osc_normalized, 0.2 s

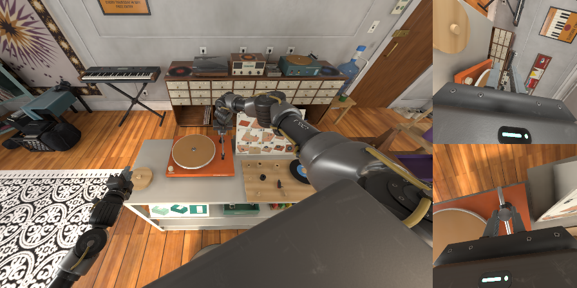R 714 -335 140, 29 -13 -95, -40 -92 0, 25. L 600 200 205, 93 -27 -26, 25 -7 97, 22. Base. Head -24 49. Camera 123 -31 790, 60 -27 -75, -41 -91 0

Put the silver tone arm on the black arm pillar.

[0.010, 0.001, -0.037, 0.000, 0.000, 0.000, 1.00, 0.000, 0.000, 0.000, 0.000, 0.000, 0.000, 0.60, 0.000, 0.000, 0.000, 0.000, 0.000]
